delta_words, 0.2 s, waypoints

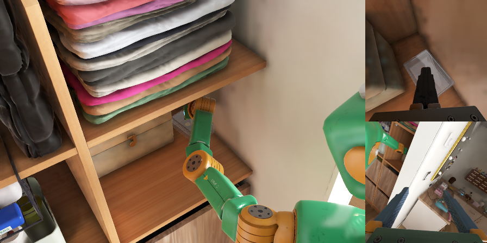R 613 598 453, -80 18 57, 47 -40 78, 80. L -10 818 885, -14 74 66, 98 4 17, 0. Camera 1891, -4 69 72, 100 5 0

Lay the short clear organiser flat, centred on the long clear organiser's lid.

R right 0 tipaway 0 L left 1 down 4 near 2 tipright 1
